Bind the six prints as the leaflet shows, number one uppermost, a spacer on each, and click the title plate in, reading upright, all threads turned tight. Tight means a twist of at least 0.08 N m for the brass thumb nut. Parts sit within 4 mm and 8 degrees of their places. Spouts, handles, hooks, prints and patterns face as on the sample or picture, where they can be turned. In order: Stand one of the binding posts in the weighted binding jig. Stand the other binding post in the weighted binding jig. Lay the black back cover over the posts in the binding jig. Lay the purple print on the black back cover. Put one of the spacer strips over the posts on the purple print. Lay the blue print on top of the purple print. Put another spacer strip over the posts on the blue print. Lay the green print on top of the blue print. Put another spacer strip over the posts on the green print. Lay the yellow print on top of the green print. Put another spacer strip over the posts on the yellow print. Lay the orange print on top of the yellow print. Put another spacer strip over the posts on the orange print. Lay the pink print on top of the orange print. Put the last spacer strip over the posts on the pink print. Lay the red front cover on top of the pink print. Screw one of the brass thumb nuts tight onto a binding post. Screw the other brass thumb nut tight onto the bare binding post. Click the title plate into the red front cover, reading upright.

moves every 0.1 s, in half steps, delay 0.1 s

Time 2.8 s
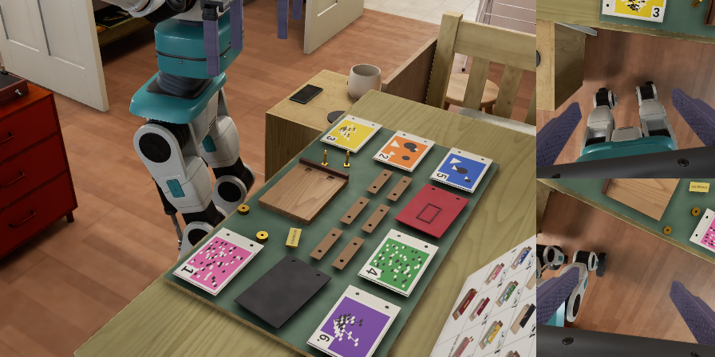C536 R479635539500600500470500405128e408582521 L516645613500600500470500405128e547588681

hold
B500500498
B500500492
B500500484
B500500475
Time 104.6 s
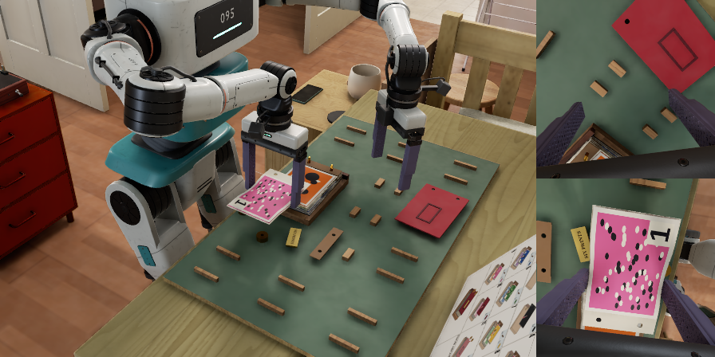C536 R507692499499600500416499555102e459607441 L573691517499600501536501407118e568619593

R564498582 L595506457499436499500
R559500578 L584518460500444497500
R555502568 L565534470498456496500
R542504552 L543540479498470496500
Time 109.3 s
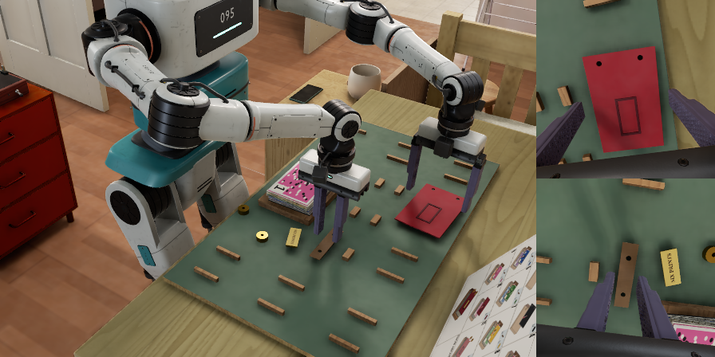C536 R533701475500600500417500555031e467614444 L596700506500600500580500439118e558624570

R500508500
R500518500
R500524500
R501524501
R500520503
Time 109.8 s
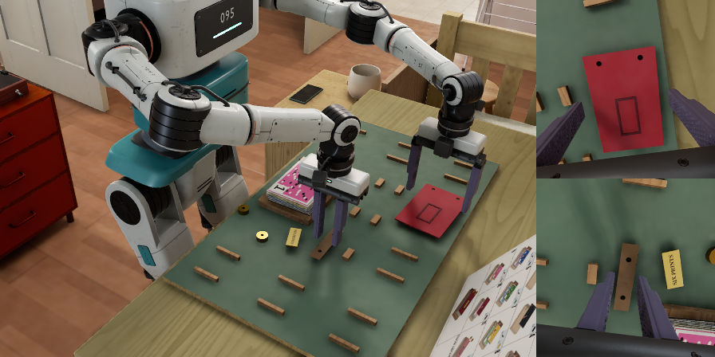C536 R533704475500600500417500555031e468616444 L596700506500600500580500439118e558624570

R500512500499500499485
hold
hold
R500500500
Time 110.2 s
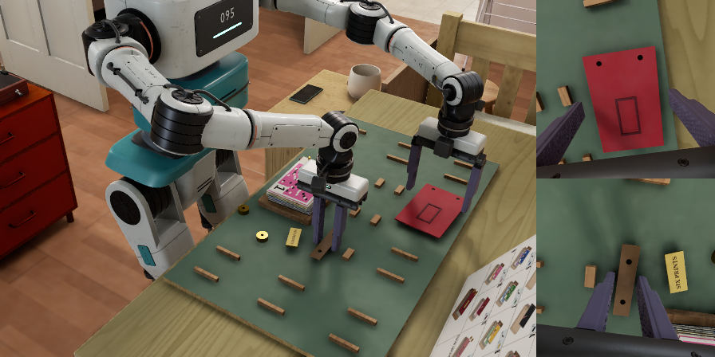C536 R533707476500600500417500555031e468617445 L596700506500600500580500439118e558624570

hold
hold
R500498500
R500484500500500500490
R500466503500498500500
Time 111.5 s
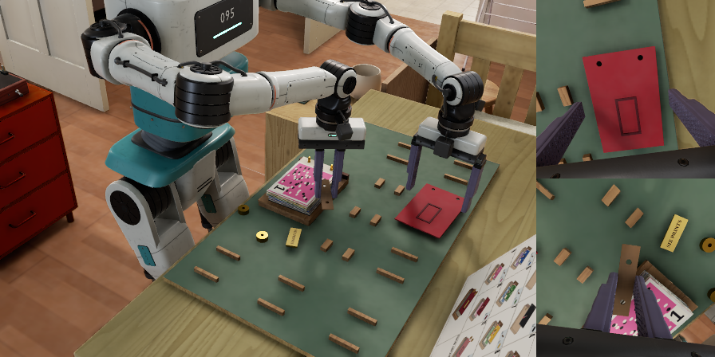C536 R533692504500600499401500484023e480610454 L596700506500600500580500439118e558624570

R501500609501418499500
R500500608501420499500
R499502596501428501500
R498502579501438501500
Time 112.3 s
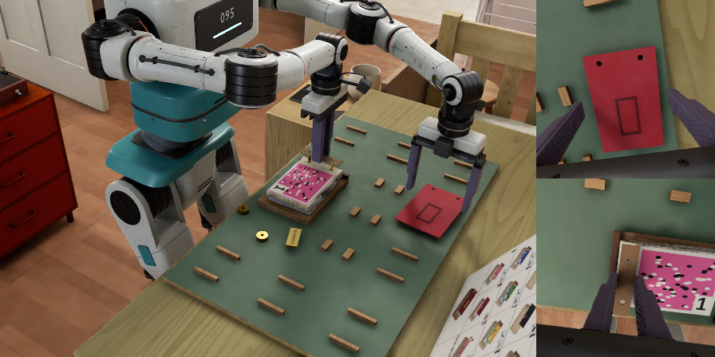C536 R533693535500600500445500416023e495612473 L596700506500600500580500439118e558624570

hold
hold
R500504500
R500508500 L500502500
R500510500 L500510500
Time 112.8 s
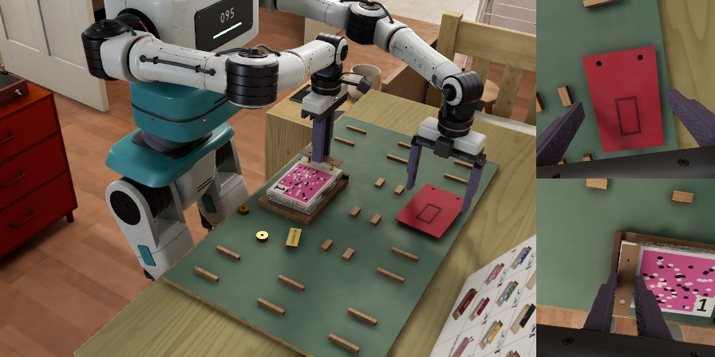C536 R533694535500600500445500417023e495613473 L596700506500600500580500439118e558624570

R500510500 L500520500
R500510500 L500526500
R500510500 L500528500
R500514500 L500522500
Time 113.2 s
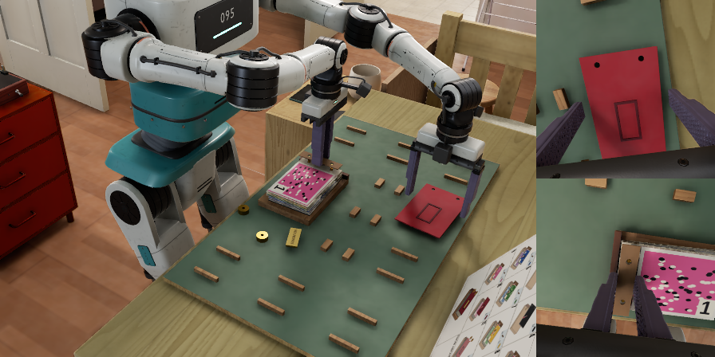C536 R534696535500600500445500417023e495614473 L596706506500600500580500439118e557627569

R500516500 L500512500
hold
R500502500
L501500501
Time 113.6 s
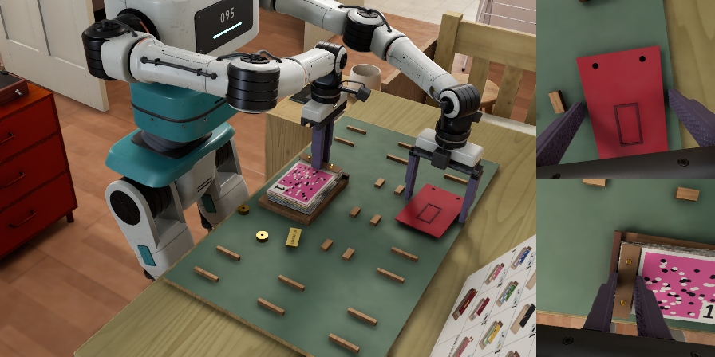C536 R534698535500600500445500417023e495615473 L596707506500600500580500439118e556628569

hold
R500502500500500500510 L500500500500500500479
R500502500500500500508
hold
R500500500
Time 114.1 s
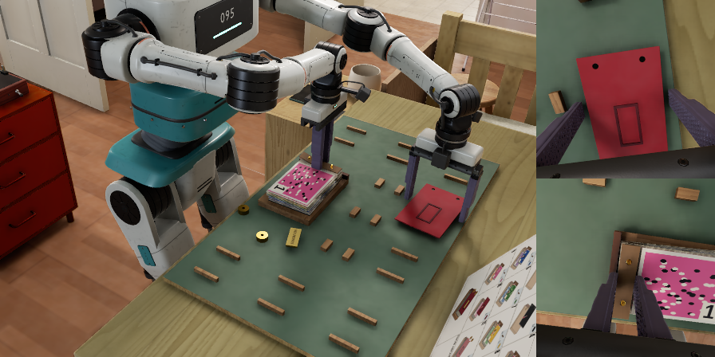C536 R533698535500600500445500417033e495615473 L596707506500600500580500439110e556628569

hold
hold
R500496500
R501486499 L500500500500500500493
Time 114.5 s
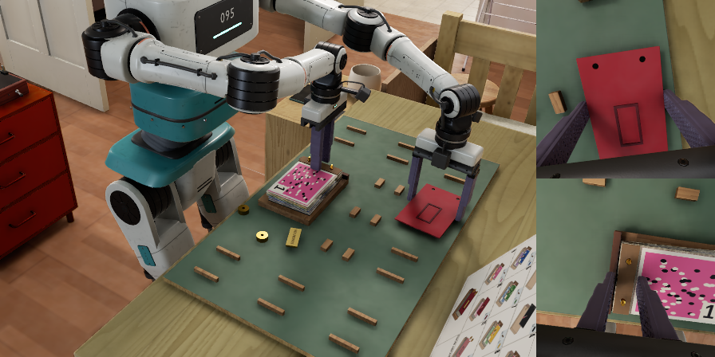C536 R533698535500600500445500417031e495615473 L596707506500600500580500439104e556628569

R500474497500502500503 L500500500500500500504
R494470492500516500500e494474492
R489472482500534500500
R484482472500556500500
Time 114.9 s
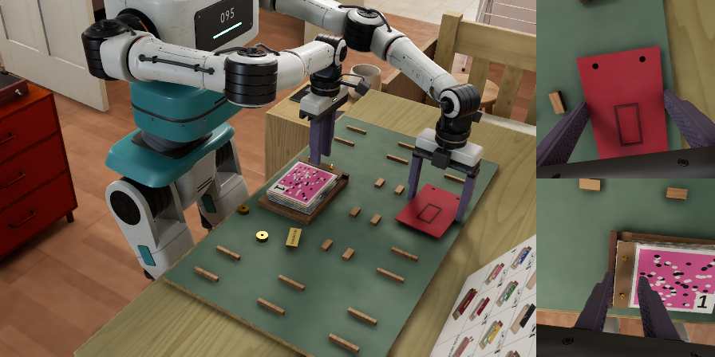C536 R532692533500600500435500424034e493610471 L596707507500600500580500439104e556628569

R481490464500572500500
R480496460500576500500
R478498459500578500500
R477500460501580501500
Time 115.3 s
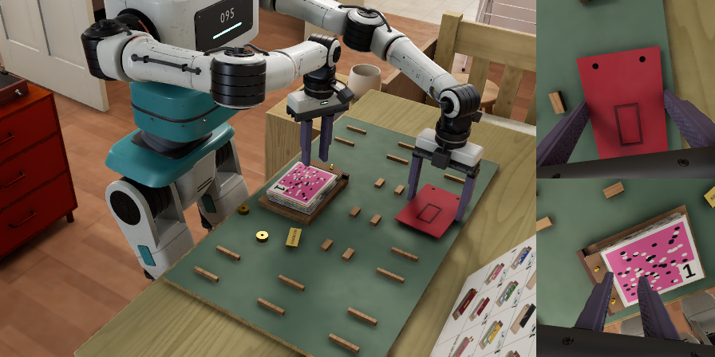C536 R528691526500600500407500464034e490609465 L596707506500600500580500439104e556628569

R477500460501580501500
R478498461500580500500
R478498461499580501500
R477498460499580501500e470486473
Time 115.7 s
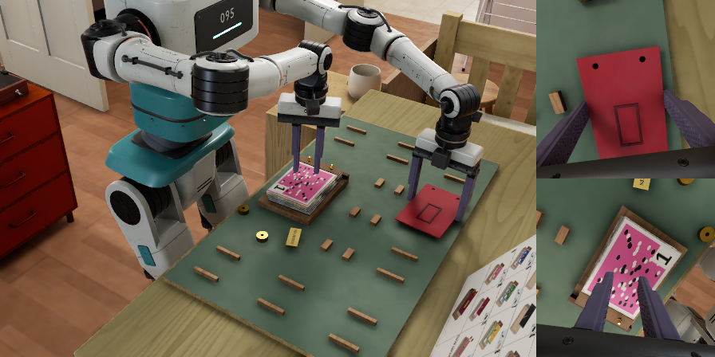C536 R523690516500600500405500532034e481607456 L596707506500600500580500439104e556628569

R478498459500580500500
R480498460500578500500
R478498461500578500500
R477498460500580500500
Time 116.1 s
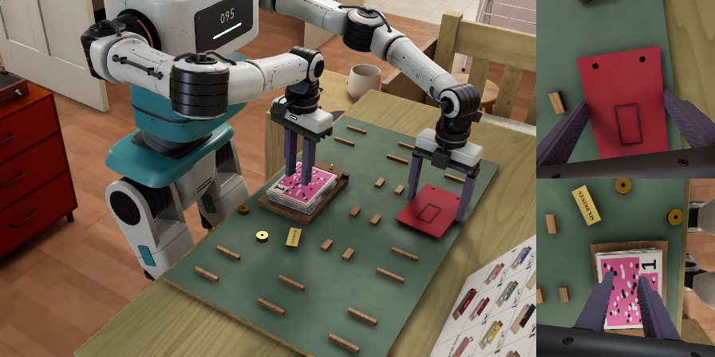C536 R518690508500600500440500580034e473605449 L596707506500600500580500439104e556628569

R478500459500580500500 L500498500
R478500459499580501500 L500488500
R478498461499580501500e465490479 L499472501
R477498463500580500500e462492479 L490452502
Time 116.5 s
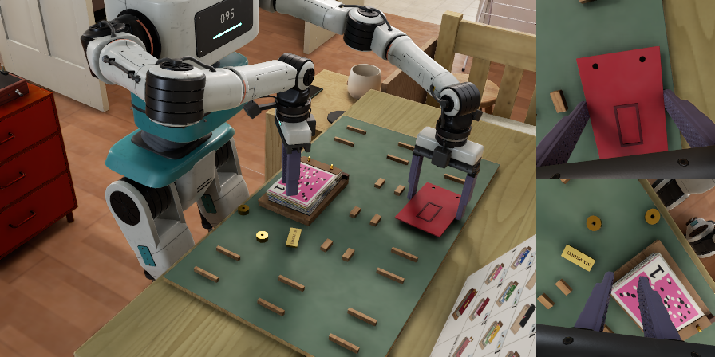C536 R513690499500600500497500600034e465604444 L596704507500600500580500439104e557626570

R478498461500578500500e459494479 L475440504
R477498460500578500500e458496481 L448446510500498500500
R478498459500580500500e457494482 L422462515
R477500460499580501500 L408480519500496503500
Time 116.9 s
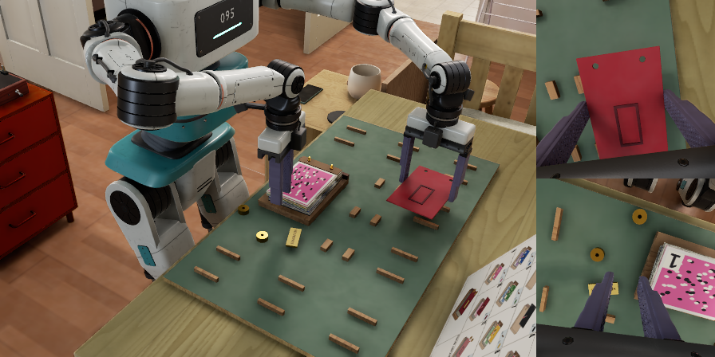C536 R508689490501600500555500584034e455603439 L585693509501600500580499440104e564620581

R478498461499580501500 L402492519
R478498461500578500500 L399498519501498501500e510492528
R477498460500578500500 L399500519501496501500e507494519
R477500460500580500500 L399502519e505496515
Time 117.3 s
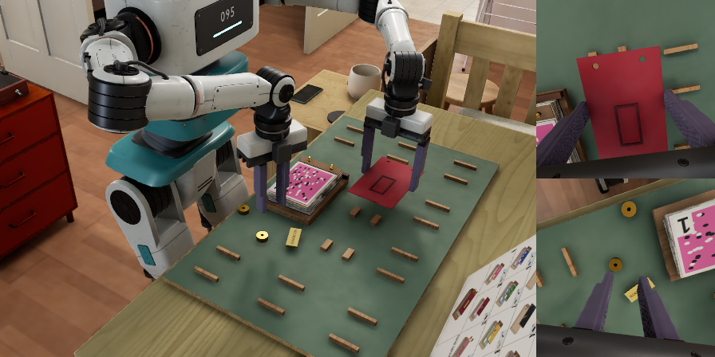C536 R503689481501600500593500537034e445603436 L564692513501600500582499442104e566619588

R480500460500578500500 L400504518500498503500
R481496464500568500500 L402500516500498503500
R483498471500558503500 L403498518501496501500
R488500481499540501500e486498498 L416500516
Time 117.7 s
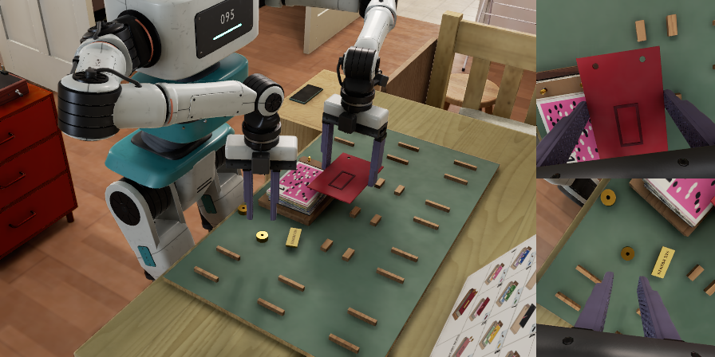C536 R499688474501600500600499490034e437605435 L545692517501600500583499444104e567618589

R494500489500524500500e490494499 L434502513
R497500494500510500500 L454506509500498503500
L472508504
L487504502
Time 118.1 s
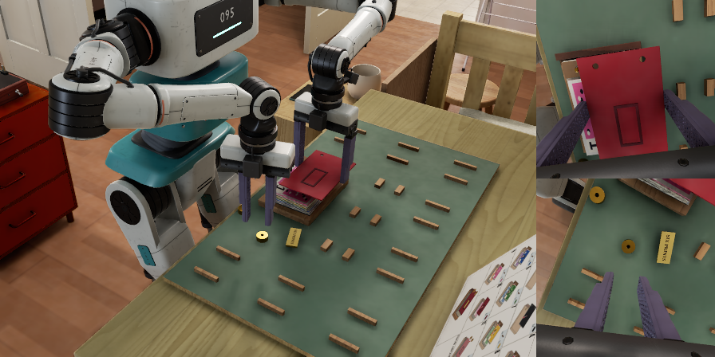C536 R497688472500600500597500474034e434604434 L532693520500600500584500445104e566618587

R501500501500500500500
hold
hold
L492502506
L481504512
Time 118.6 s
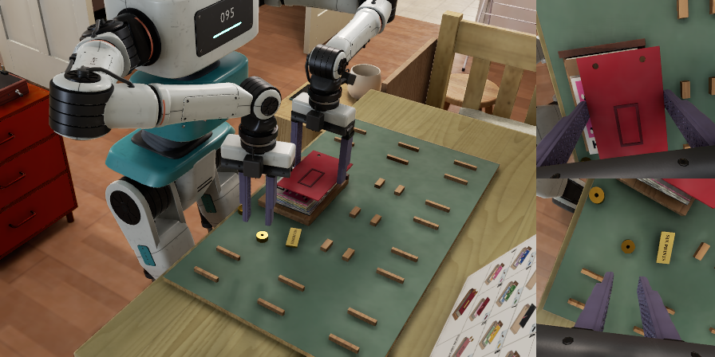C536 R497688472500600500597500474034e435604434 L531693520500600500584500445104e566619586

L477504517
L478504515500502500500
L486508509
L494510503
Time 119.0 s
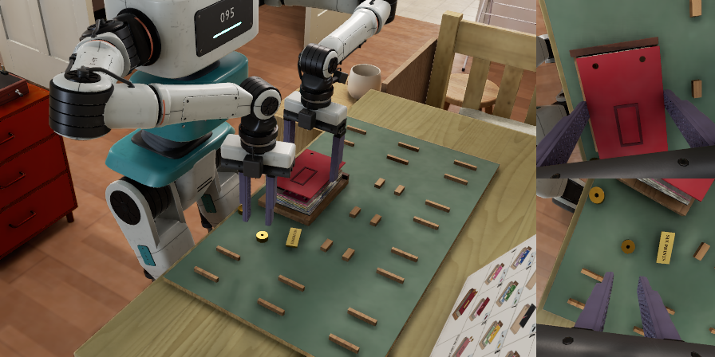C536 R497688472500600500597500474034e435604434 L526694523500600500583500445104e566620587

L497508500
L500508500
L501512499
L501514499
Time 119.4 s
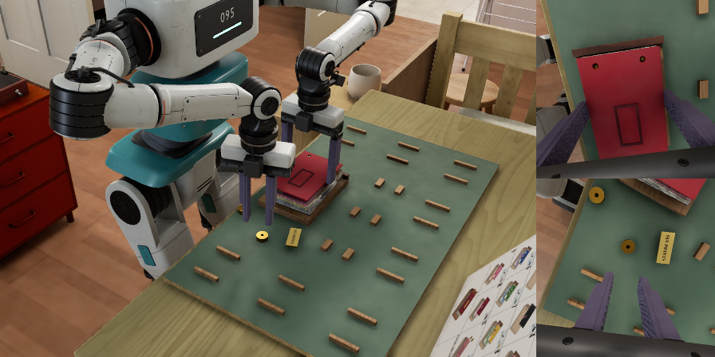C536 R497688472500600500597500474034e435604434 L526696523500600500583500445104e566620587

L500510500
hold
hold
L500502500500500500513
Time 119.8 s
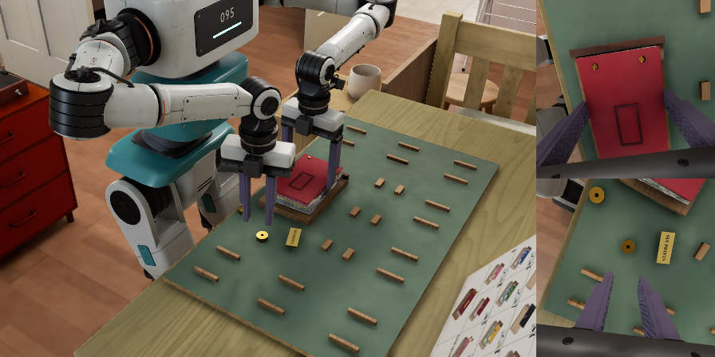C536 R497688472500600500597500474034e435604434 L526698523500600500583500445104e566621586

hold
hold
hold
hold
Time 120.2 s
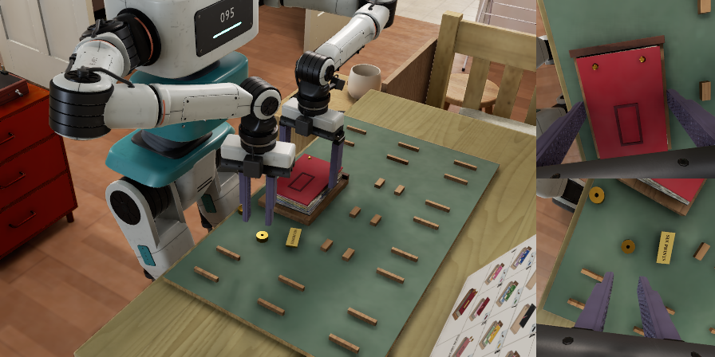C536 R497688472500600500597500474034e435604434 L526698523500600501583500445117e565621586

hold
R500500500500494500500 L500494500
R499500501500484500500 L500482500
R497502506500466500500 L505472507
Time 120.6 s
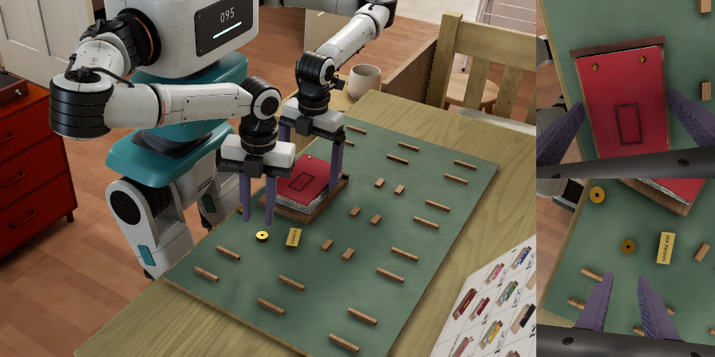C536 R497688472500600500597500478034e435604434 L526697523500600500583500445117e566621586

R498502511500446500500 L512470519
R497500516500430500500 L527474538
R497500516500424500500 L544484561
R497502516500422500500e509496502 L556490575
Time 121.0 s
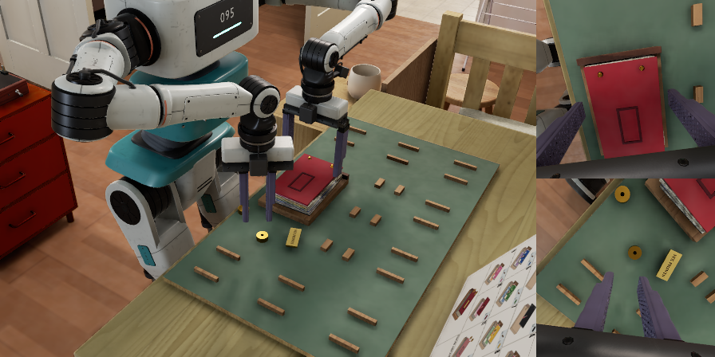C536 R497689475500600500598500521034e436605434 L530691529500600500583500445117e569618597

R497502516500420500500e509494502 L559494580
R494500516500420500500e509500502 L560496583
R494500516500420500500e509500502 L560498583
R497502516500420500500e507498501 L560498583
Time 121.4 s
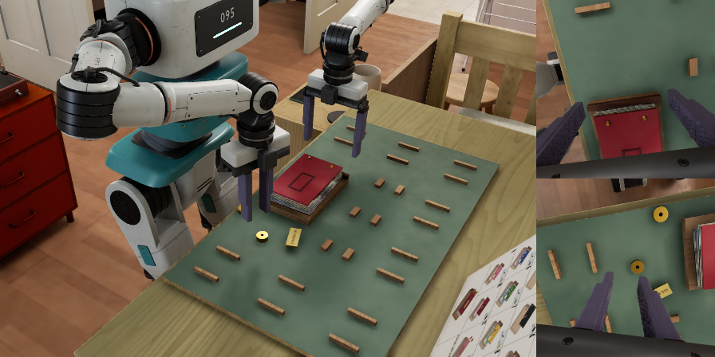C536 R496689478500600500568500573034e438604435 L544690547500600500583500445117e570616621

R497502516500420500500e507500501 L560498583
R497502516500420500500e506498500 L560496583
R497502516500420500500 L560496583
R495500517500420500500 L561496582
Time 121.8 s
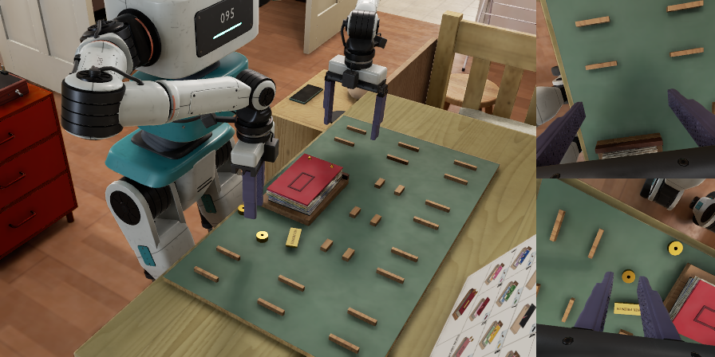C536 R495689482500600500513500599034e439604435 L557689566500600500583500445117e563616643

R495500517500420500500 L561498582
R495502514500420500500 L555498576
R495502514500420500500e509498502 L547498567
R497502516501420501500e513494504 L537498549
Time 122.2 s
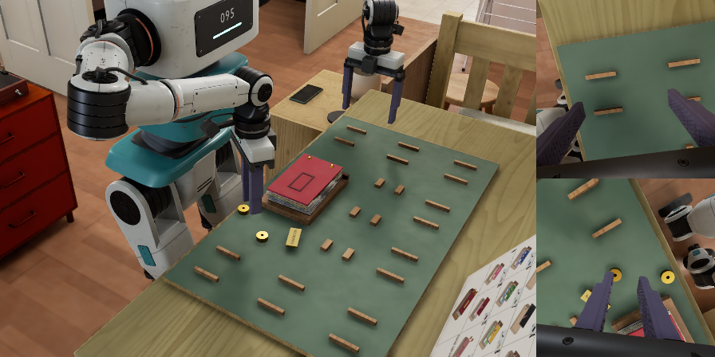C536 R494690485500600500461500592034e441605435 L569689581500600500583500445117e557617655

R497502516501420501500 L524498530
R497502516500420500500 L512500516
R495500514500420500500 L505500507
R497500516500420500500
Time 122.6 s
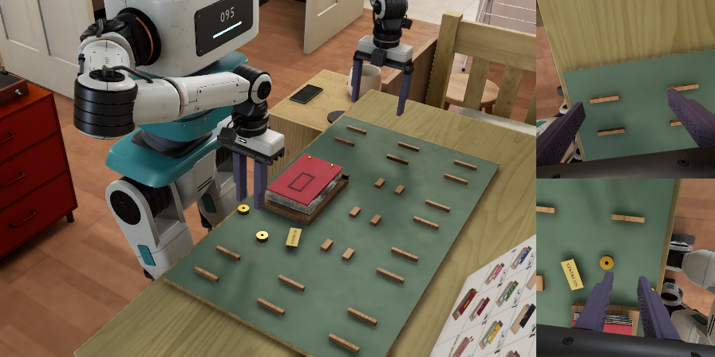C536 R493690488500600500415500552034e443605435 L574689589500600500583500445117e553616661

R495502517500420500500e511498502
R494502516500420500500e512494505
R495500514500420500500e510496504
R497500516500420500500e510496504
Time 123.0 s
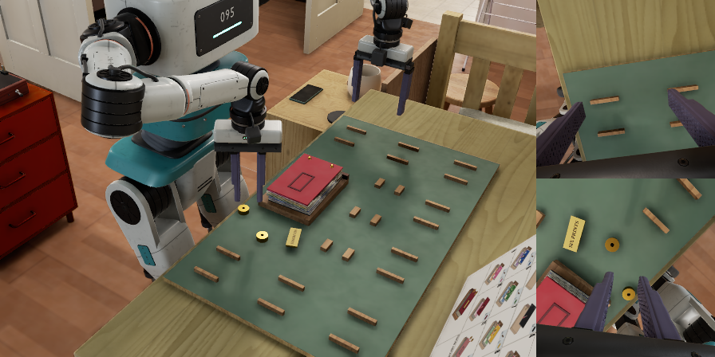C536 R492690492500600500401500486034e446604436 L574689589500600500583500445117e553617661

R497502516500420500500
R497502516501420501500
R497500516501420501500
R495502514500420500500e514496505
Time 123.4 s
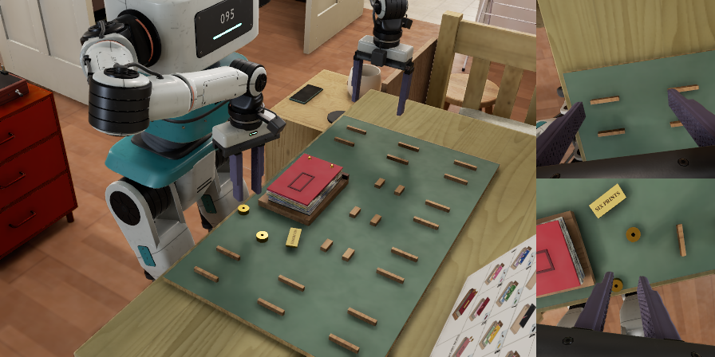C536 R492690496500600500427500431034e449605437 L574689589500600500583500445117e553617661

R497502516499420499500
R497502516500420500500
R494502516500420500500
R494500516500420500500
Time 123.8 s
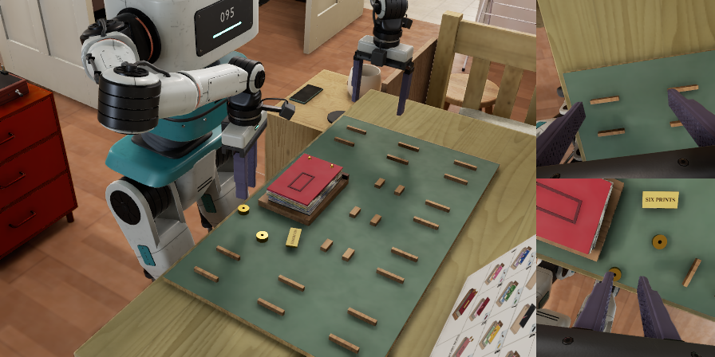C536 R491691499500600500480500402034e452604438 L574689589500600500583500445117e553617661

R497500516500420500500e518494510
R498502514500424500500
R496506513500432500500
R496518510500446500500
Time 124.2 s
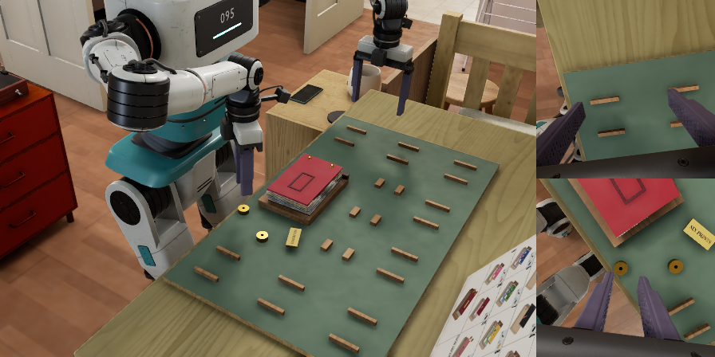C536 R490691503500600500538500408034e455604439 L574689589500600500583500445117e553617661

R498538509500464500500
R499544504500482500500
R500536500500494500500
R500522500
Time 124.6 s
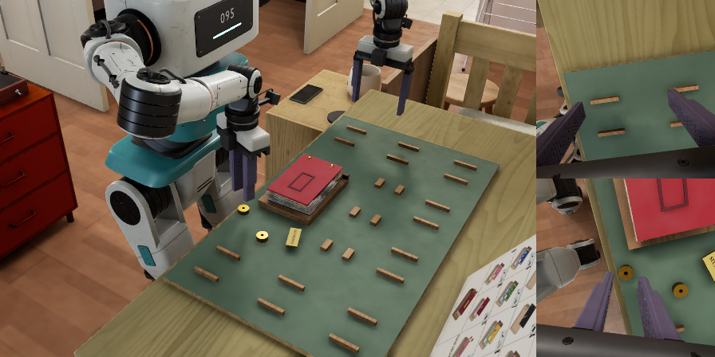C536 R489699504500600500559500419034e458609440 L574689589500600500583500445117e553617661

hold
hold
hold
R501512499
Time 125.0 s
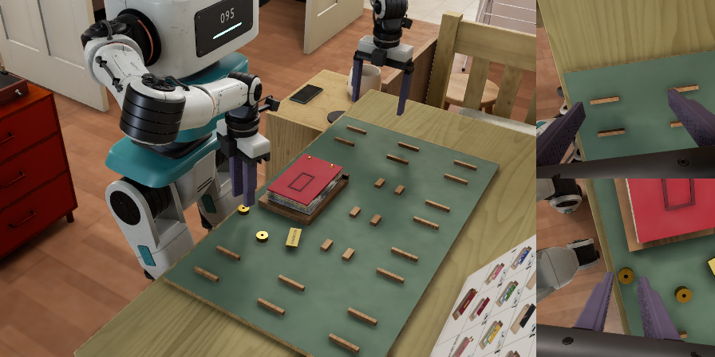C536 R489701504500600500559500419034e458610440 L574689589500600500583500445117e553617661

R501524499
R500530500
R500528500e507508501
R500522500e507508504
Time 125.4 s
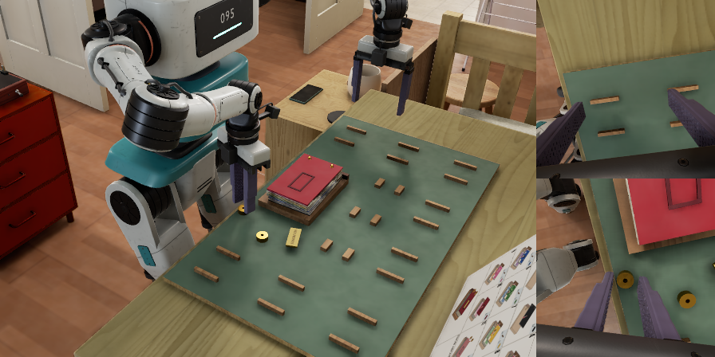C536 R489706504500600500559500419034e460613440 L574689589500600500583500445117e553617661

R500514500 Le497498500
hold
hold
hold
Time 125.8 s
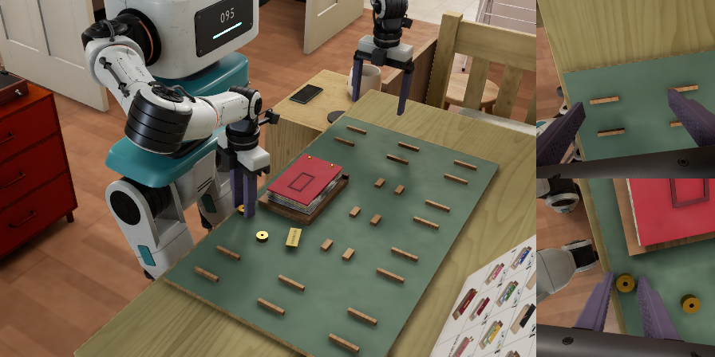C536 R489708504500600500559500419034e460614440 L574689589500600500583500445117e553616661

R501500501500500500479
hold
R500500500
hold
hold
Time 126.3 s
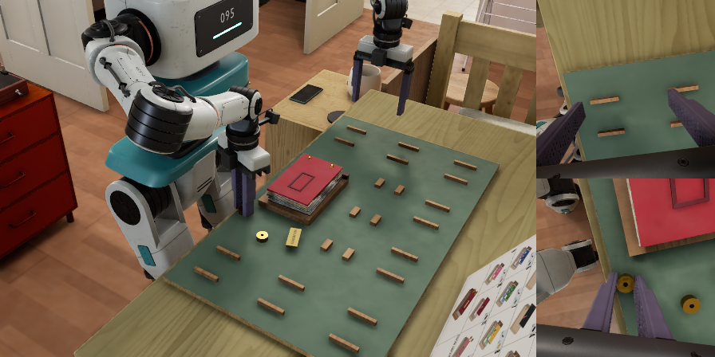C536 R489708504500600500559500419023e460614440 L574689589500600500583500445117e553616661

hold
R500498500
R500486500
R500470500
R503444503
R509426508500498500500
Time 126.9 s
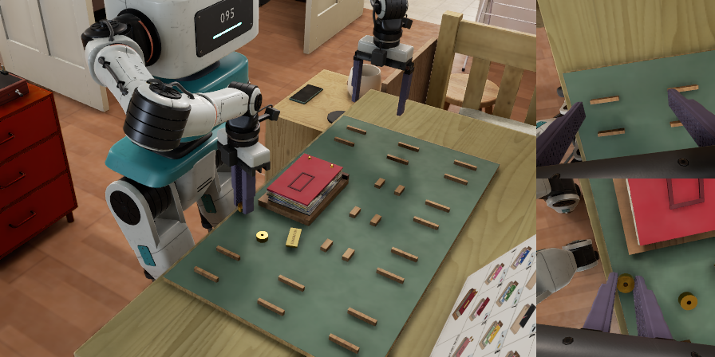C536 R489704504500600500559500419023e459610440 L574689589500600500583500445117e553616661

R519436520500494500500
R536456535500492500500
R555478550500492500500
R569494564500488500500e584494557
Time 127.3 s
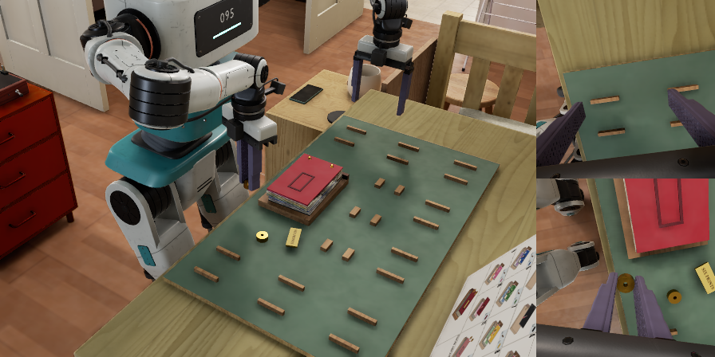C536 R496691510500600500562500422023e467604446 L574689589500600500583500445117e553616661

R575500573500486500500e587498568
R577500572501486499500
R576500571501486499500
R573502568501488499500
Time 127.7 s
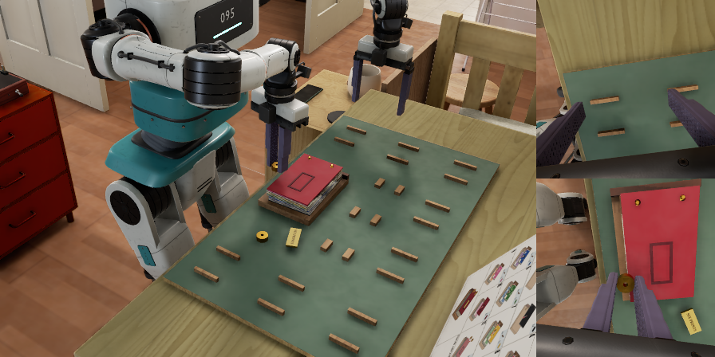C536 R510691523499600499569500427023e482604457 L574689589500600500583500445117e553616661

R566502562501488499500
R555502552501490499500
R539504535501494499500
R522506517500496497500
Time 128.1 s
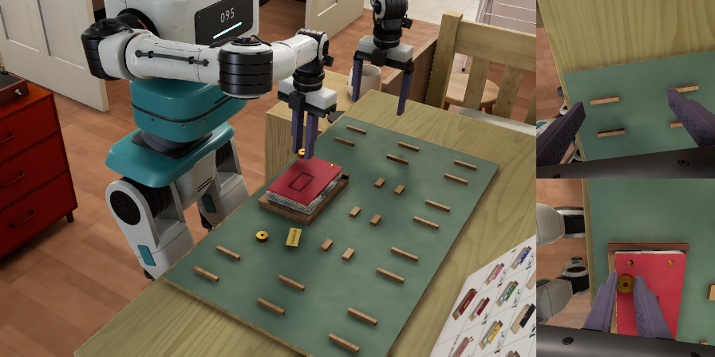C536 R524691537499600500575501434023e493607471 L574689589500600500583500445117e553616661

R510504507
hold
hold
hold
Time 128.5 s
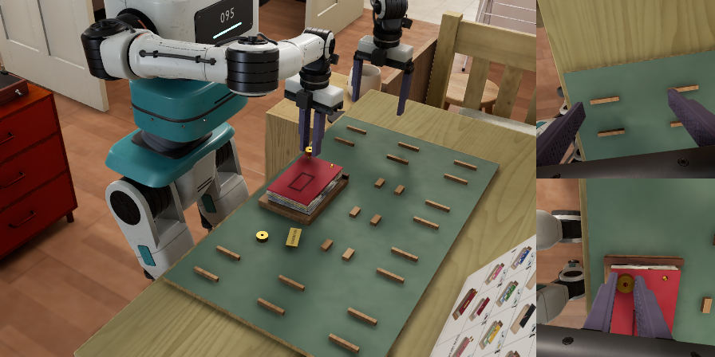C536 R527692539500600500576500435023e495608474 L574689589500600500583500445117e553616661

R500504500
R503508500
R503510500
R501510501
R501508501
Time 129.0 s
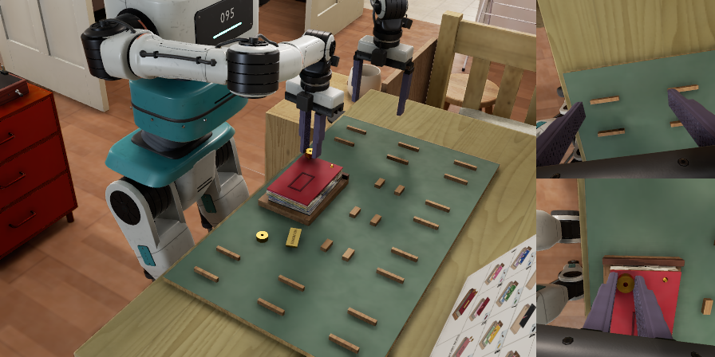C536 R528694539500600500576500435023e495609474 L574689589500600500583500445117e553616661

R500508500
R500510500
R499510499
R499512499
